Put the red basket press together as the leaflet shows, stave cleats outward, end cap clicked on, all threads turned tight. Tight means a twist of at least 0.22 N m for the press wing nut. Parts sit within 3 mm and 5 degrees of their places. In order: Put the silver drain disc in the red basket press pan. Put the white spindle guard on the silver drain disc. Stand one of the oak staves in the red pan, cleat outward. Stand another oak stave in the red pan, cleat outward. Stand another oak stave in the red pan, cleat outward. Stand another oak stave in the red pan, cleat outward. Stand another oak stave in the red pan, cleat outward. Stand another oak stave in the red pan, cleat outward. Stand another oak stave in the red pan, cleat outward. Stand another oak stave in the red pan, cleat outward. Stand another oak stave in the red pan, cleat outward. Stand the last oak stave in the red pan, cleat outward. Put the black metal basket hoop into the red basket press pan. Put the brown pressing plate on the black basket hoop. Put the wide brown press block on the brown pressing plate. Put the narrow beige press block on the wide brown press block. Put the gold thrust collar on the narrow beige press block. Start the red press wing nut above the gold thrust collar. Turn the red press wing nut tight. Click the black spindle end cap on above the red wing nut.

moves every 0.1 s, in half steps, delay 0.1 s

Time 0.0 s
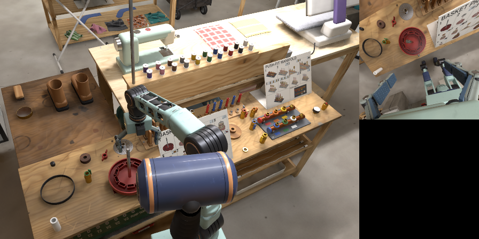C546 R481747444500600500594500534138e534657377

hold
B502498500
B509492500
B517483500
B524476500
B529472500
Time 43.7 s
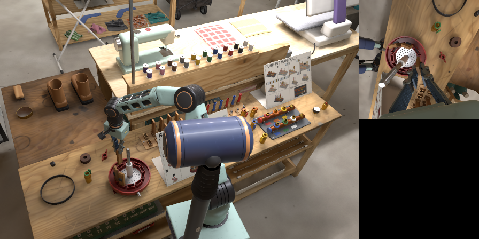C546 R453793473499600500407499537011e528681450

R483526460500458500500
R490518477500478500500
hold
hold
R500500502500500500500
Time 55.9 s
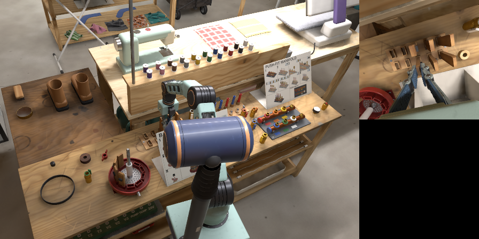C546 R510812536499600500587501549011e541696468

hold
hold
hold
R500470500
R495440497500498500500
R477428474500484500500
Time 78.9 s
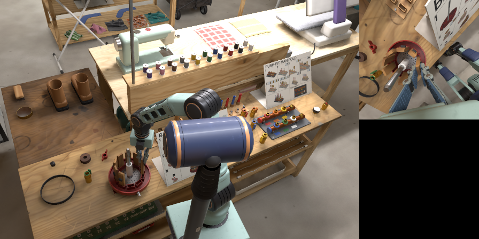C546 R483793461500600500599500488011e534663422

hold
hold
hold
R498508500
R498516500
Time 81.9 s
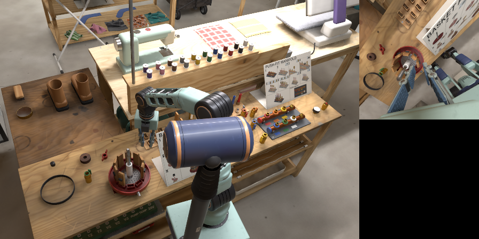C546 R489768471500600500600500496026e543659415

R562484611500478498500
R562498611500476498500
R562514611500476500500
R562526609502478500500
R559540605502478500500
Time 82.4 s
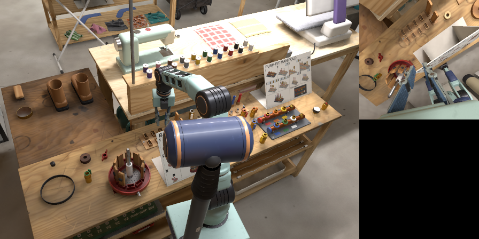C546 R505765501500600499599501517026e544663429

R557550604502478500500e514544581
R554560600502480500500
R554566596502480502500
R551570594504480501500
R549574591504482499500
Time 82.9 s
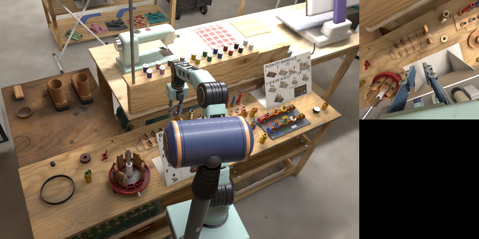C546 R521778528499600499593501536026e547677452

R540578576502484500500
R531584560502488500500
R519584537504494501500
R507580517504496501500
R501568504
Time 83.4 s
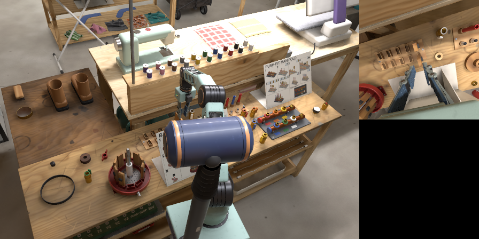C546 R532802547499600499587501548026e550697471

R498554500502500500474
R498532500
hold
hold
hold
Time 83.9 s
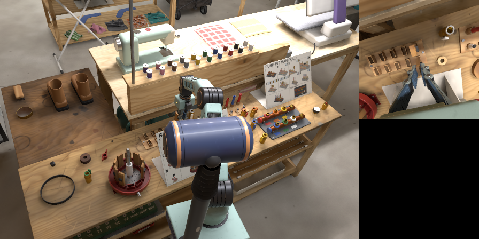C546 R532812548499600500587501549011e550701472

hold
hold
hold
R500466498
R493432493500504500500
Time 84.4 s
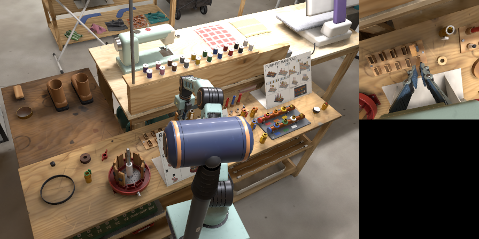C546 R532812548499600500587501549011e550701472

R465422474500514500500
R432434451498524500500
R412444436500532498500
R406452427500536498500
R406456425498536500500
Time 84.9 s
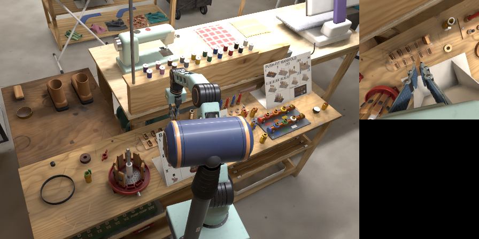C546 R516793536500600501595500530011e544687462

R407456425498536500500
R413454420498538500500
R417454411498540500500
R430452403498540500500
R441452399498538500500
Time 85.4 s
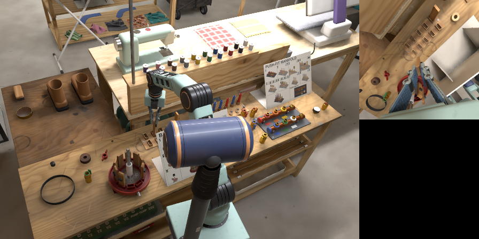C546 R490779510500600501600500491011e532673442

R452452391498540500500
R463452385498540500500
R475452383498538500500
R485456381498538500500
R489462380498536500500
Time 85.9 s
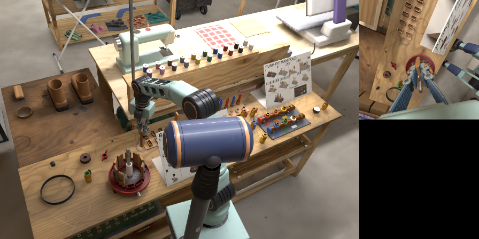C546 R481768482499600501591501458011e534664424

R491474382498536498500
R493508394498532498500
R494546412498526500500
R496578444498518500500
R497594472
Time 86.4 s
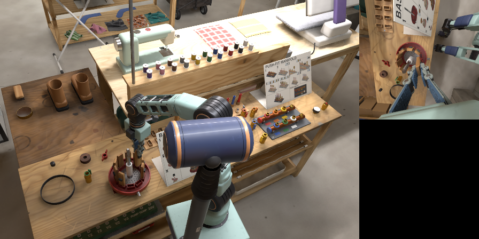C546 R479770454500600501575501434011e541658408

R499596492498502500500
R500590498
R500576500
R500558500
R502530500
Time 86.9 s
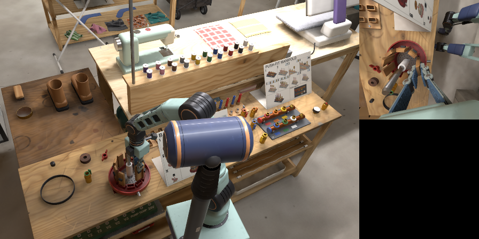C546 R479794452500600500573500432011e531662416

R502508500
hold
hold
R498508500
R498516500
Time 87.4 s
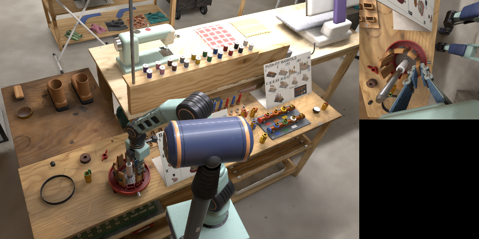C546 R479797452500600500573500432011e529663417

R500518500
R500516500
R500518500
R500520500
R500522500
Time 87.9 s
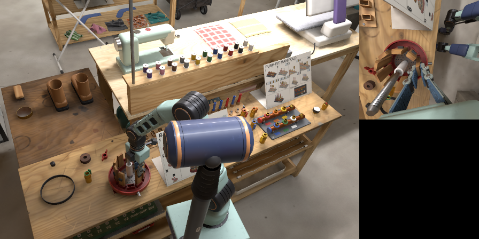C546 R479802452500600500574500432011e526665419

R500520500
R500512500
R500504500
hold
hold
R500500500500500498515
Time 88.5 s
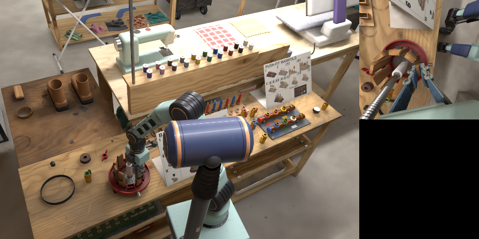C546 R479806452500600500573500432011e523667421

hold
hold
hold
hold
hold
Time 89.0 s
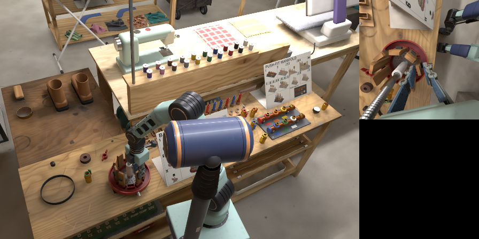C546 R479806452501600500574499432026e523667421

hold
hold
R500466500
R500432500
R500412500
R501404504
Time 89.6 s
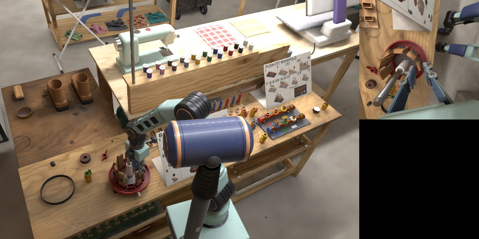C546 R479796452500600500573500432026e527664418

R506402513498496500500
R513404528498490500500
R522414553500482498500
R530426578500474498500
R542450598500468498500
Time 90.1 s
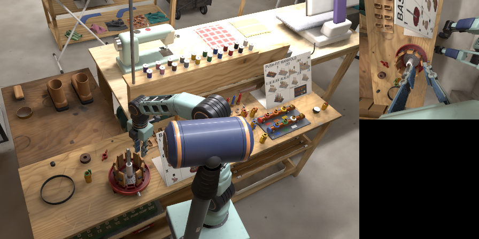C546 R482770460500600500580500440026e540659410

R549468613500464500500
R549484617500462500500
R550492619500460500500
R552502621502460498500
R552512619502460500500
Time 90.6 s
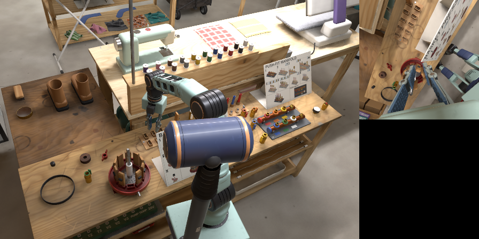C546 R496763491499600499596500472026e539661421

R549522617502460500500
R549532615502462500500
R546542612502462500500
R546548610502462500500
R546556608502464502500
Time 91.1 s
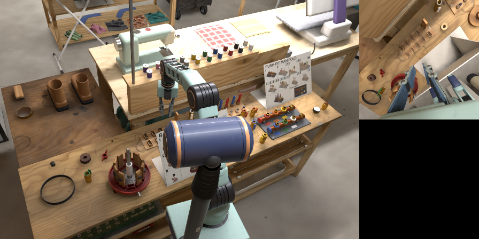C546 R509771523500600499600500508026e538672443

R543562606504466501500
R543564606504466499500
R541566602502466500500
R534574587502470502500
R527580570504476501500
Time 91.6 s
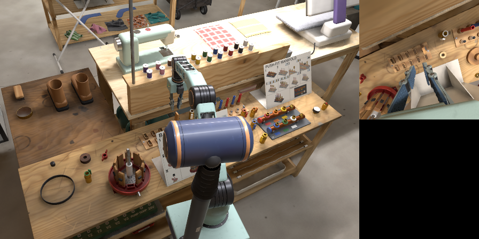C546 R521788551500600499592501540026e541695467

R514582544504484501500
R506582521502492500500
R499570508
R498556502502500500474
R498532500
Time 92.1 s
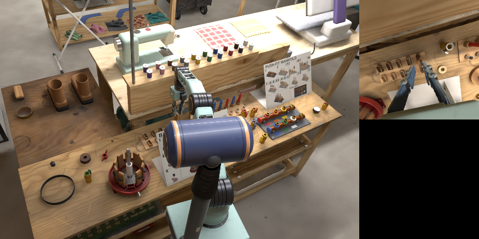C546 R525809560499600499587501549026e543714478

hold
hold
hold
hold
hold
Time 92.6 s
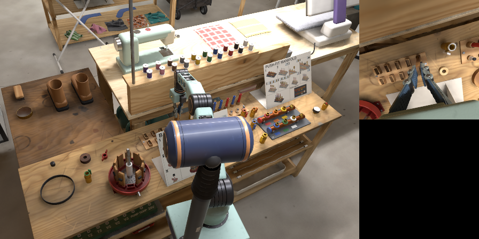C546 R525812560499600500587500549011e543715478

hold
R500466498
R497430492500504500500
R482412465500516500500
R468416435500530500500
R458420414500540500500
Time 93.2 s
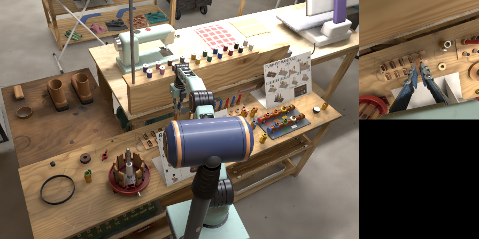C546 R523800557499600501590501544011e542705474

R455424404498546500500e485404426
R454428401496548501500e486416423
R452428401496548501500e484426420
R452430399498548498500e485434417
R452434399498550498500
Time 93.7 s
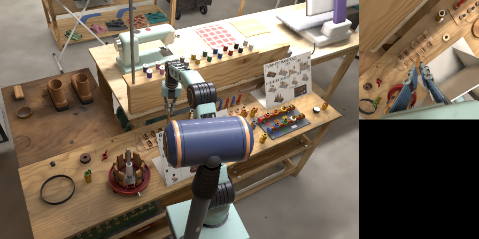C546 R511779531499600501600501503011e538679452

R449440395498552500500
R449446393496552501500
R446452392496552501500
R444460388498554500500
R443468384498556500500
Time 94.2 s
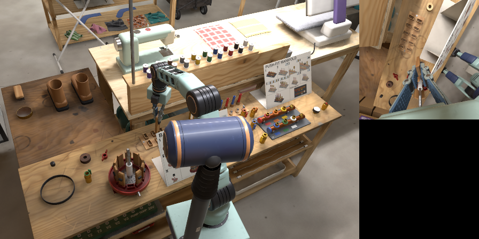C546 R497763502499600501590501456011e537665428

R443476382498556500500
R443486384498556500500
R443494384498556500500
R443504384496554501500
R446520392496552501500
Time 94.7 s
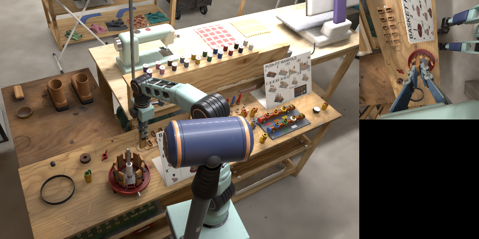C546 R481758470499600501555502416011e540659411

R456548410498544500500
R465572429498534500500
R478588455498522500500
R490596477500512502500
R497598492
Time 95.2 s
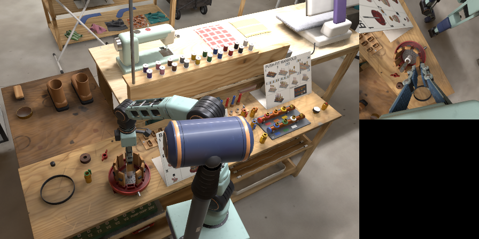C546 R470772448500600500522500402011e535659408

R500594500
R500578502
R500558502500500500500
R502530500
R500510500
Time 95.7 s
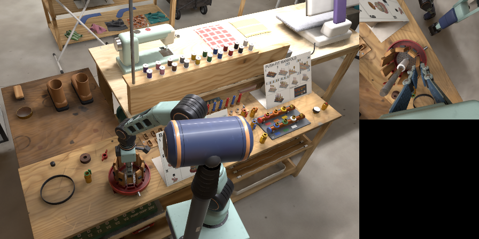C546 R469795447500600500520500402011e524664415

hold
hold
R500506502498500500500
R502514502
R500518500498500502500
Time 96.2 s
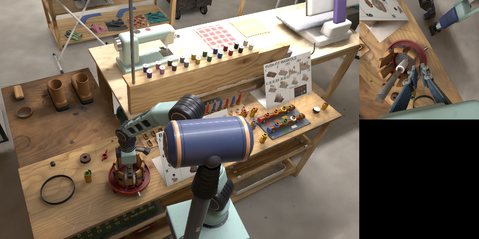C546 R470798447499600499519499402011e522665416

R500518500
R500518500
R500520500
R500522500
R500520500
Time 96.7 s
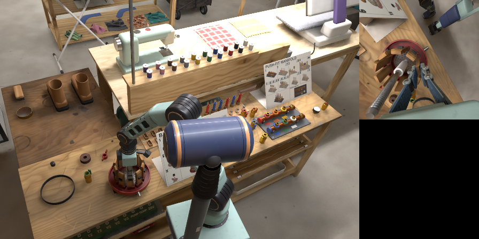C546 R470803447499600499520499402011e520667418

R500514500
hold
hold
R500500500500500500515
hold
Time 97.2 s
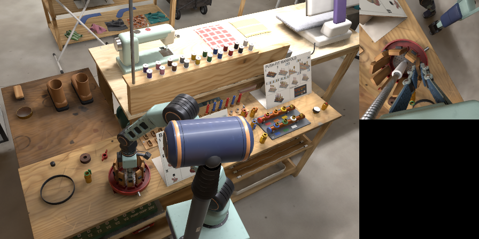C546 R470805447498600499519499402011e518668419

hold
hold
hold
hold
R500466500
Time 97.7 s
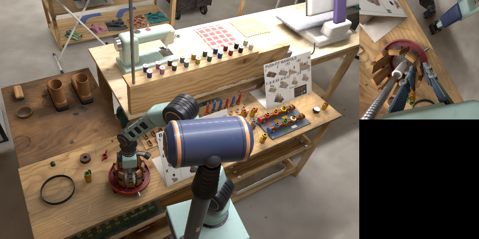C546 R470805447499600499519499402026e518668419

R494434499
R470422491500498500500
R440434484500494498500
R409472478502490498500
R387512471502488498500
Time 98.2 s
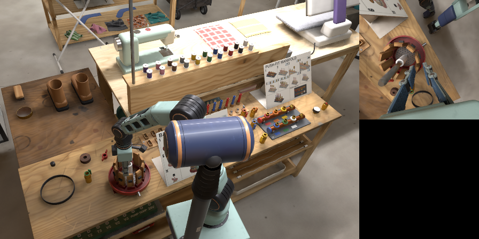C546 R463791445499600499521499402026e523664414

R378534467500488500500
R378542467500488500500
R383550470500488502500
R385558472500488502500
R389564471500488502500
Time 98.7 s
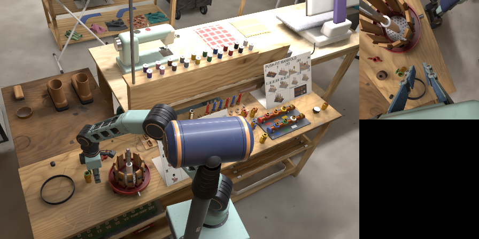C546 R431798437500600499532499405026e500679416

R393570470502490502500e423594501
R395576472503490504500e427604499
R398578473501490504500
R408574476500490502500
R421568479500492502500
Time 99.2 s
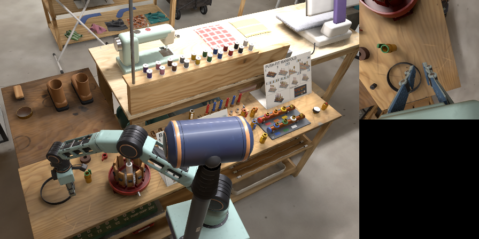C546 R402817429501600500541499409026e478708415

R447562487501494504500
R472554493
R487530498
R496510501
hold
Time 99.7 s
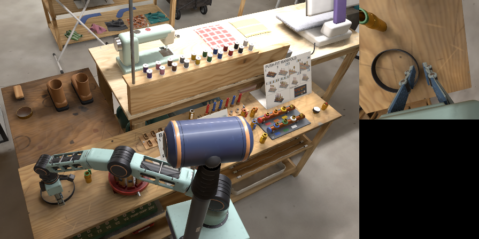C546 R390832426501600500545500411026e470731413

hold
R496516503500500502489
R495528505
R497522505
R498506502
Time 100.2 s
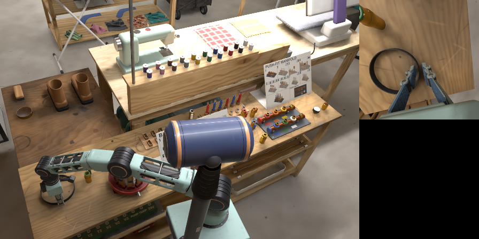C546 R389835427500600500545500411016e470733413

hold
R500500500500500500485
hold
hold
hold
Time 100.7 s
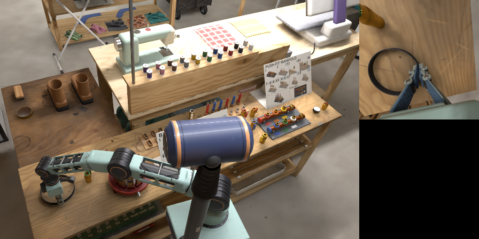C546 R389836427500600500545500411003e470734413

hold
hold
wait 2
R502466500
R508432501
R523404506
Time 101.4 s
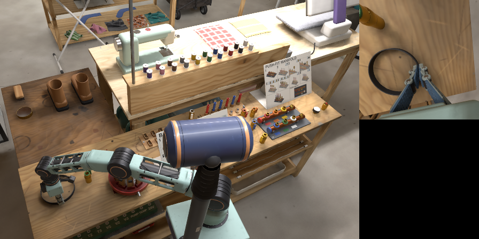C546 R389834427500600500545500411003e470732413

R541396511
R560392516
R574398517502500500500
R580400518
R583400520
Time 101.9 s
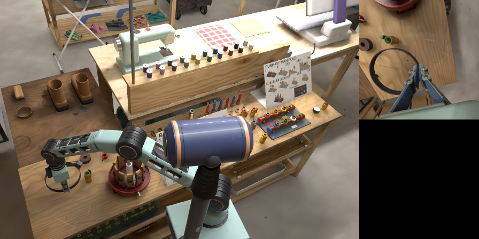C546 R404804430498600501546501411003e486695414

R585402520502498498500
R589404521
R593410520502500500500e589422498
R598416523502500500500
R604424524
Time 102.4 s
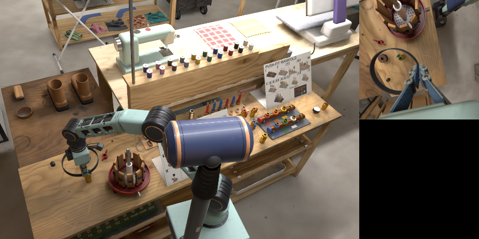C546 R426781435498600502546503411003e505675413

R606434524502500498500
R612446525
R619460528502498500500
R619484528504498499500
R608512526
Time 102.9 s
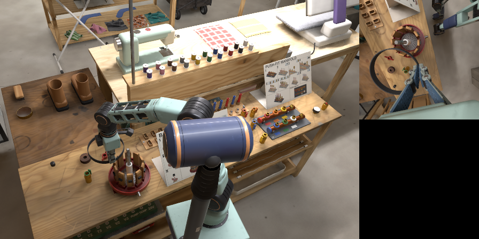C546 R456765442497600503547504412003e532660407

R583550520502500498500
R555580513
R528592507
R511590502
R502574500
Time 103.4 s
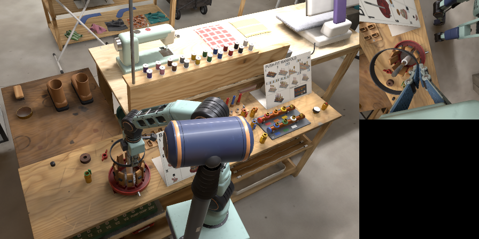C546 R476780446498600504548505412003e538659407

R500554500
R500528500
R500508500
hold
hold
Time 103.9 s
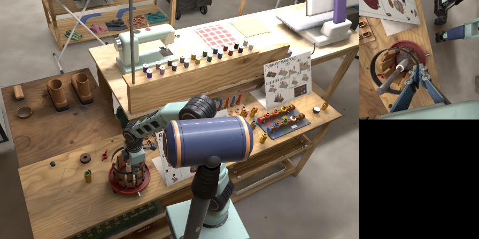C546 R476793446498600504547505412003e531661411

R500506500
R500514500502500502500
R500518500
R500516500
R500516500
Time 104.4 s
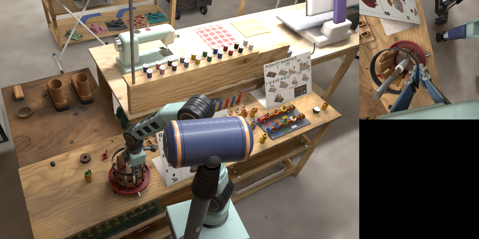C546 R476796446497600505547506412003e529662412

R500516500
hold
hold
R500498500
hold
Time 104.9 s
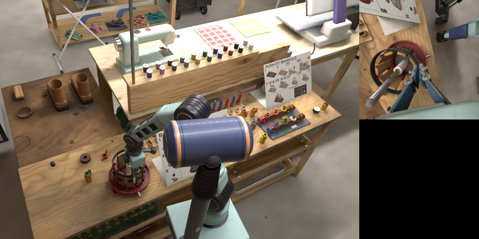C546 R476799446497600505547506412003e527663413

R500500500500500500510
R500500500500500500508
hold
hold
hold
hold
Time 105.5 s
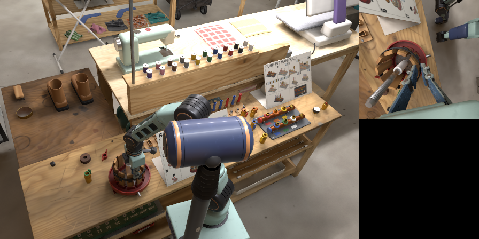C546 R476799446497600505547506412014e527663413

R505468503
R514438512500500500504
R543434535
R571446558498500498506
R588456572498502498500
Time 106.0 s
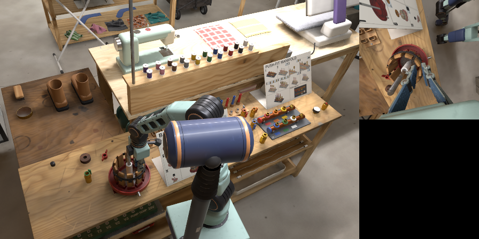C546 R485786454497600505547506412022e539659409

R591460575498502498503
R593460577
R591460577500500498504
R591464575
R593464577500502498504
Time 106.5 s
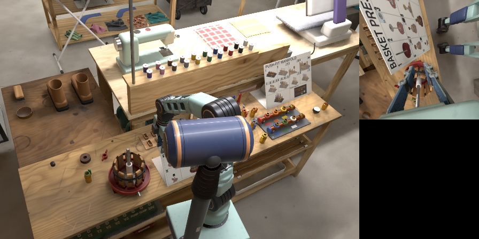C546 R507776472497600503547505412030e547657408

R593466577
R593470577500500498504
R593474577499500496500
R595480579499502496504
R595484579
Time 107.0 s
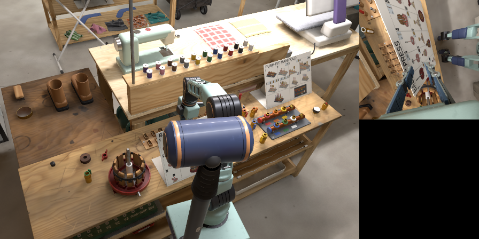C546 R533768493498600502546503411040e550658414

R595486579500500498504
R595492579
R596496581500502498504
R596500581
R595506579502502498504
